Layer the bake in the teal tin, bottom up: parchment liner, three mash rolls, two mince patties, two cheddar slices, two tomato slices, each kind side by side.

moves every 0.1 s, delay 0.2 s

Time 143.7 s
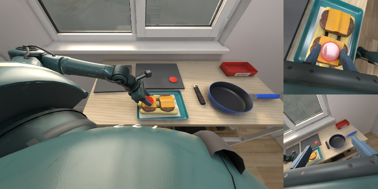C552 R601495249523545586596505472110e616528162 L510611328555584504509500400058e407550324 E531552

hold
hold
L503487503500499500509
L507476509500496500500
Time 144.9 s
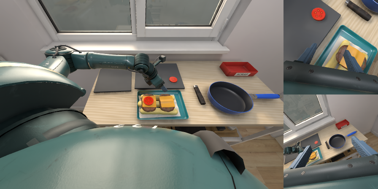C552 R601495249523545586596505472110e616528162 L530606351551583523541500409076e426555334 E531552

L535507542501482499500
L534508540501483499500
L530511536501484499500
L525515529501487499500
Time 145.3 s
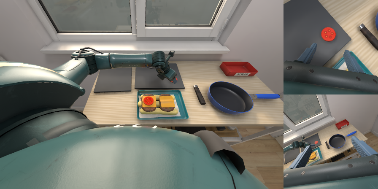C552 R601495249523545586596505472110e616528162 L545609369544582536563500422076e444560337 E531552

L516516519501492499500
L507516509501496500500
L501511503
L500504501
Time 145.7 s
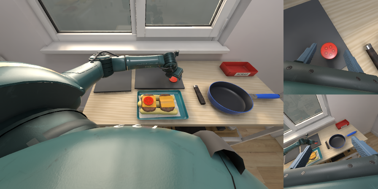C552 R601495249523546586596505472110e616528162 L554615379539581543574500433076e460563336 E531552

hold
hold
L500501500
L500503500500500499500
L501505500
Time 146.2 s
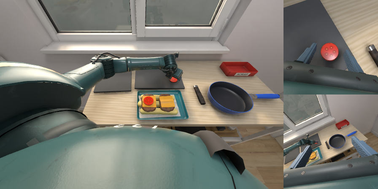C552 R601495249523545586596505472110e616528162 L554616379538581544575501434076e461564336 E531552

L501506500
L501506500
L500506500
L500506500
